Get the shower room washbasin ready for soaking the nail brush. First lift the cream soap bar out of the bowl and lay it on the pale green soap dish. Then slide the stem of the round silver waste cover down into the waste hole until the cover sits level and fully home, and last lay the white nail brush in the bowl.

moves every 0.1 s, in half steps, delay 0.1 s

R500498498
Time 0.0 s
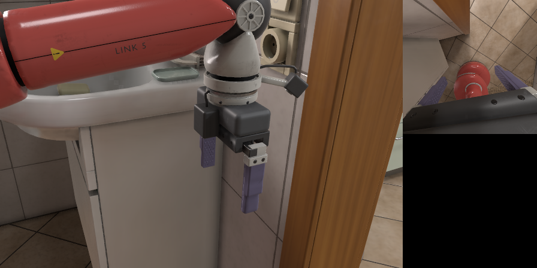C527 R509575353500600500543500410110e429537325

R500494498
R500480498e500482500
R498462498e500464500
R498452498e500456500
R500456498e502458500
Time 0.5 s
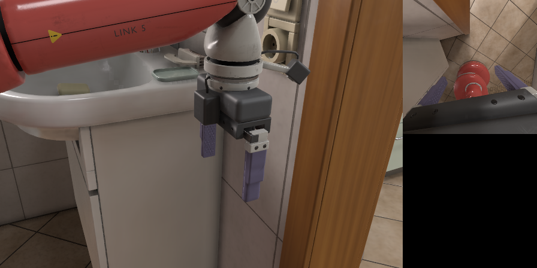C527 R509569353500600500543500410110e430534325

R500464498e500458500
R500480498e498472500
hold
hold
hold
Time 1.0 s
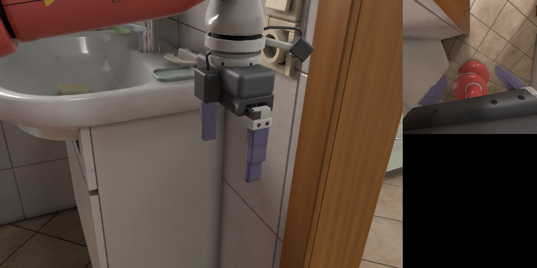C527 R509563353500600500543500410110e429525325

hold
R483490512502500498500
R465484528502500498497
R445474546504500498500
R434468558506500495500
R424464563506500495500
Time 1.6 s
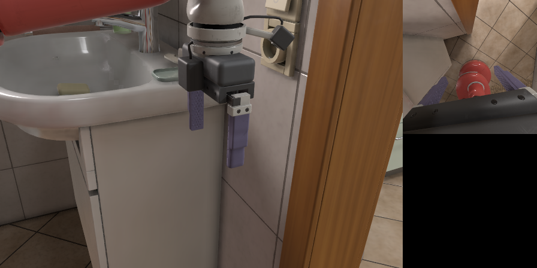C527 R503560359501600501543501410107e424525327

R421466565506500495496
R423468567506502495500
R425472571506502495500
R428478572506500497500e461504514
R426486577506500497496
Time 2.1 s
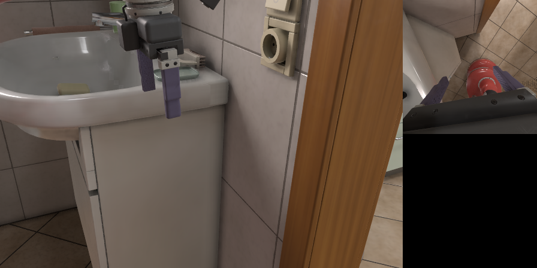C527 R482552377506600506542503409103e410525331

R430496578506500495500
R430502580508500495500
R435506582508500495500
R435510584506500495496
R437514585506500495500e499502510
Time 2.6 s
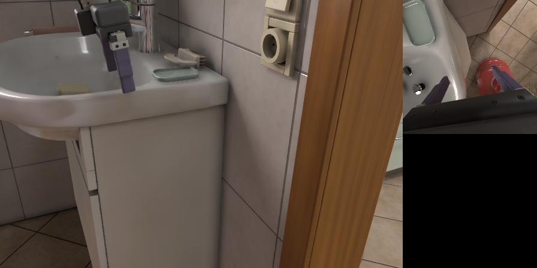C527 R463551399511599511542505409099e403526333

R439516583508500495500
R441518583508500495500
R443520583508500497496e520500520
R447522582508502497500e492508541
R445526585506502495500e460518561
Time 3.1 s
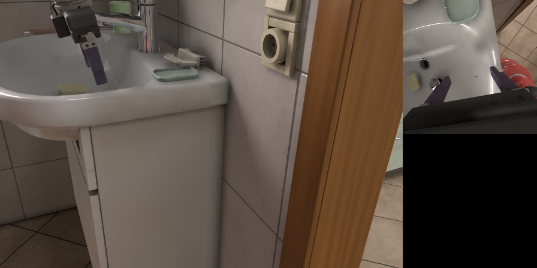C527 R447556422515598516542508410091e405526337

R443530587506500495500e455522567
R447532586506500495489e470522560
R449532584508500495500e480522557
R447530584508500495500e473530563
R445530585506500495500
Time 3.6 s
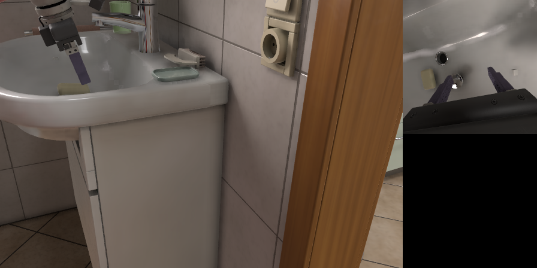C527 R432564446519596520541510410080e397531353

R445530587506500495500
R447532586508500495500
R447530584508500495500
R447530582506500495500
R450528578506500497500
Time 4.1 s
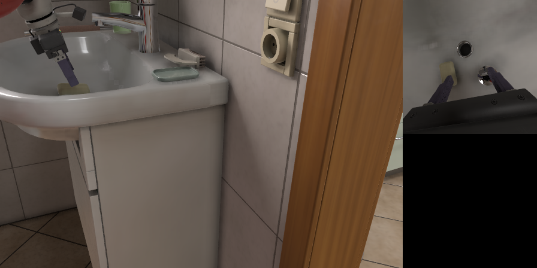C527 R417573469524594524542513410080e388544372

R460522561506500497500
R472514541
R486506520
R497502506
hold
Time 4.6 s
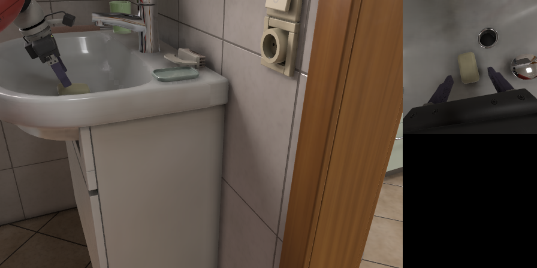C527 R408579484526593527542514410080e387555386

hold
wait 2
R502498496
R501496494
hold
hold
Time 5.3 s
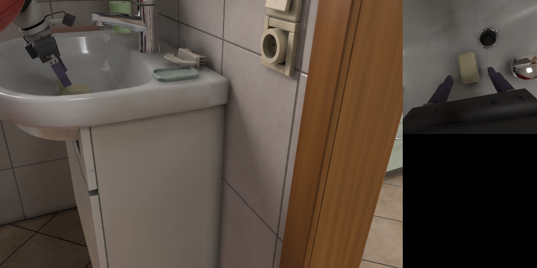C527 R408578484526593527542515410080e387555386

hold
R505516508502500498490
R510534515
R512544515e497508510
R513538511500500500492
R509522505
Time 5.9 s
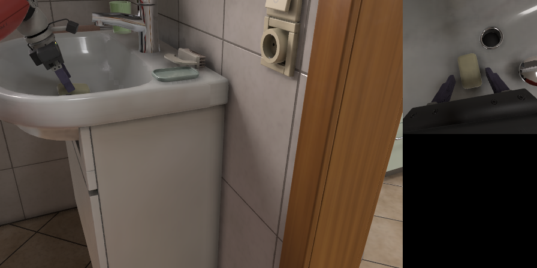C527 R409584486527592528542515410070e386556386

R502510502
hold
hold
R500498498500500500476
hold
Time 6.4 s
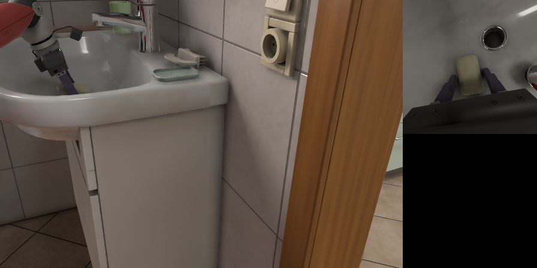C527 R410588487527592528542515410062e386556387

hold
hold
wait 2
R502474496
R505450491
R515432470500500498500
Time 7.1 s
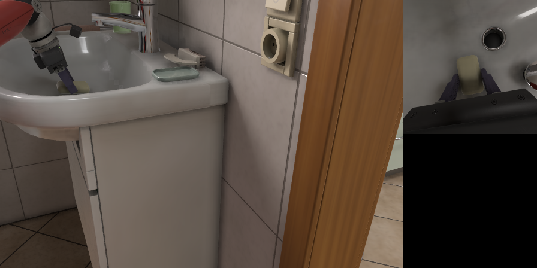C527 R410584487527592528542515410049e387556387

R525428449500500496500
R529424432499500494500
R534428426497500494500
R538430423497500494500
R544434423497502494500e512460448
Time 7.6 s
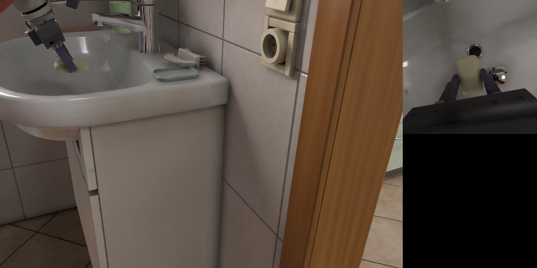C527 R417565472530591527543512410049e388547378

R550438426497502494500e519462450
R561446429497500494500
R573456434497500492500
R581464437497500492500
R588474444497500494500
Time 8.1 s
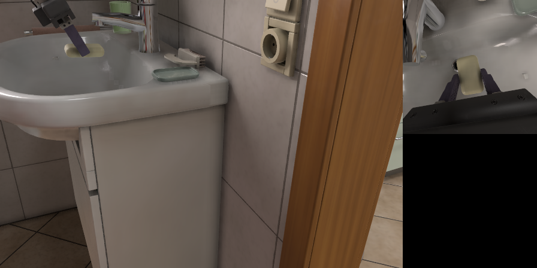C527 R434551454536590525543508410049e393537363

R595482449499500494500
R600492457499500494500
R600496461497502492500e532488484
R600500463497502492500e533492490
R602502462499500494500
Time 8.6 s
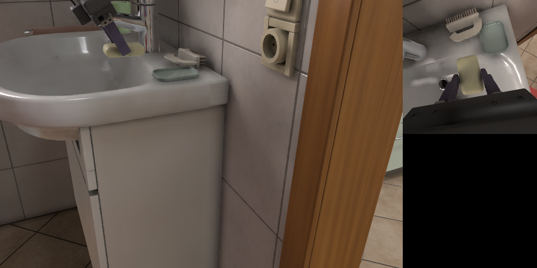C527 R460549442541588523543503410049e401532356

R602502462499500494500
R599502465499500494500
R577508471500500496500
R554512480500500496500
R525506489
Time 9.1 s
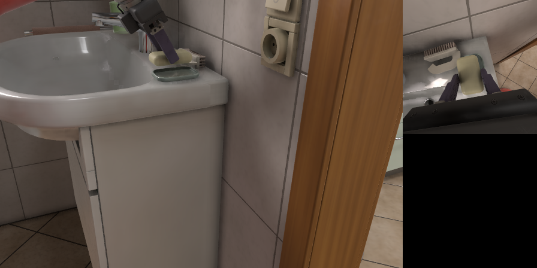C527 R484551434544587522543501410049e409530355

R508500495
hold
hold
R500506498502500502500
R500514496505500506500
R500518496
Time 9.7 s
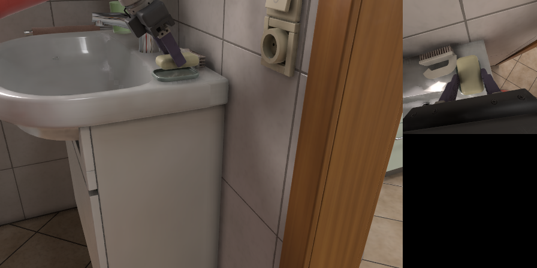C527 R487552433545587522543501410049e409530355

R500518498
R500512498
R500508498500500502514
hold
R500502498
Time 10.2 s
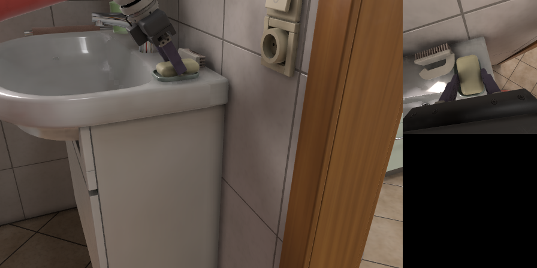C527 R487556433544587524543503410053e409530354

R498496496
hold
hold
hold
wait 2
R487476491
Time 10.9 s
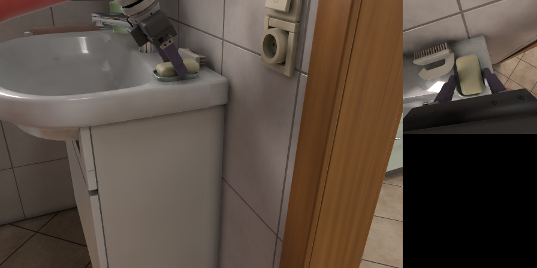C527 R487556433543587524543503410063e409530354

R471458489500496500503
R443464496500484500500e502490466
R423486511498472502503e505486453
R414502520498464504500
R414514524498462504503
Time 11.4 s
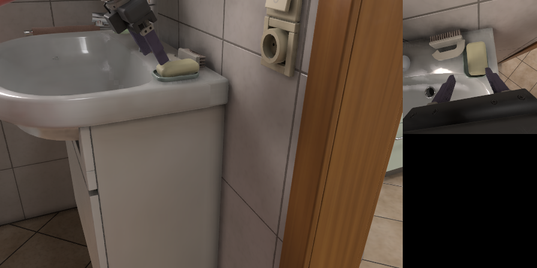C527 R474550434538588529556503417069e410528346

R416522523498462504500
R416526525499462506500
R420528527499462506500
R422532527500462504512
R422534527500462504500
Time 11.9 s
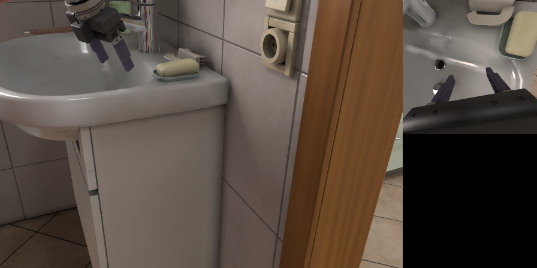C527 R452557441522590538581505442078e413526338

R422536527499462506500
R424538527499462506500
R424540527498462504500
R426540526500464504500
R428538524500466504500e484506522
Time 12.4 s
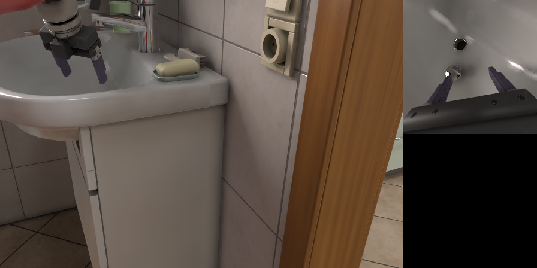C527 R431568449504591542596508473084e410526339

R442530519498470504500e486506522
R459520513498478504500
R479510506500488502500
hold
R500498498
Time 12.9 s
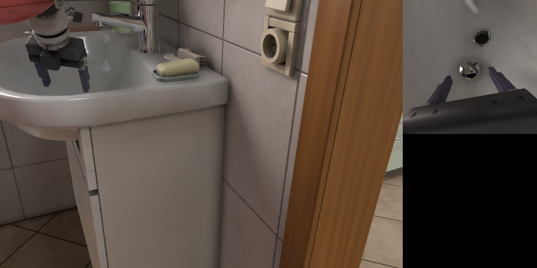C527 R419574453494591541599510493084e407527343

hold
R500502500500500500491
R499518506
R496536515498500502500
R496542519
R498536516500500500492
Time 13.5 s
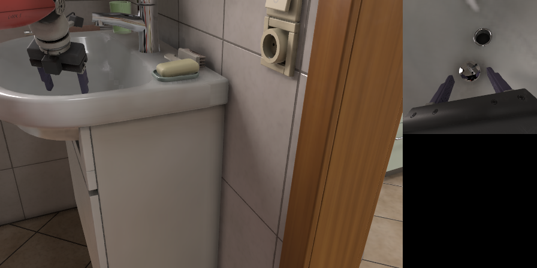C527 R419578455493591540599511493075e405528345

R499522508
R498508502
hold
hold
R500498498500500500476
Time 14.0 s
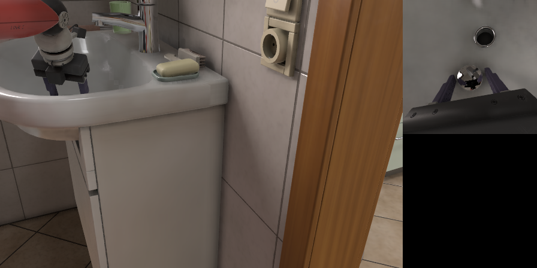C527 R419583458493591540599511493067e403529348

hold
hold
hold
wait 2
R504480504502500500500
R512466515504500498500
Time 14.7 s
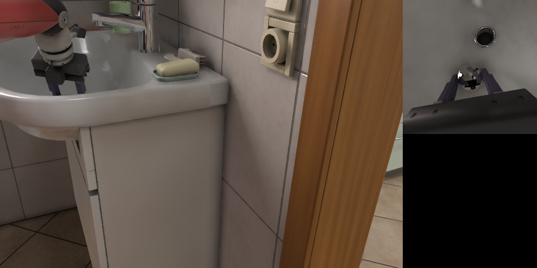C527 R419583458493591540599511493053e403529349

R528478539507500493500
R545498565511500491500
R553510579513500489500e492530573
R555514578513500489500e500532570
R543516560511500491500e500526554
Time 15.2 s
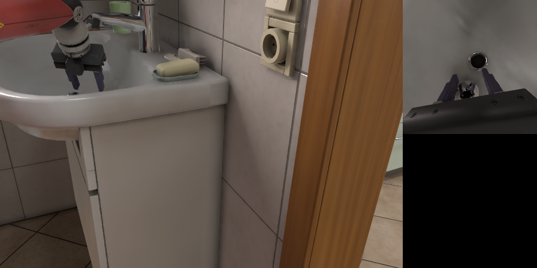C527 R428581473500588547600504494054e400534360

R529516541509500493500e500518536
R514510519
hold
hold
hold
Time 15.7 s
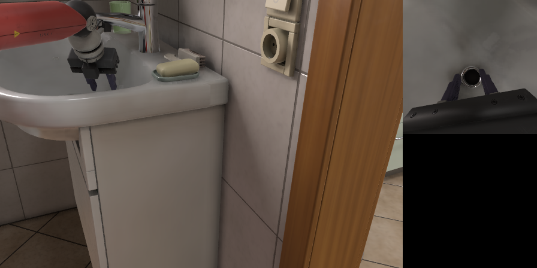C527 R434584480503586551600500494043e401537368

hold
R492492485498504502506
R482486468494510505520
R470476449491516507500
R463470436487522509526
